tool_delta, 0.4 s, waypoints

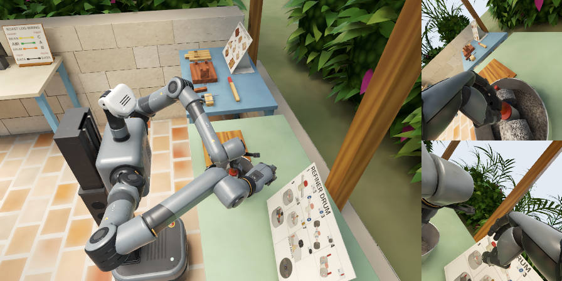R 172 721 580, 37 87 34, 64 -50 58, 36, tips 17 20 123, 26 73 125, 6 73 125, -13 41 66. L 91 863 795, 0 100 1, 1 1 -100, 32, tips 17 -21 123, 26 -69 125, 6 -70 124, -14 -42 57. Base. Camera 1011, -1 67 74, 100 2 0

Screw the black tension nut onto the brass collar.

R500500500500500500499t500500500i500500500m500500500r500500500 L500500505499499544485t501480495i499509498m500508497r500500500 B500500500
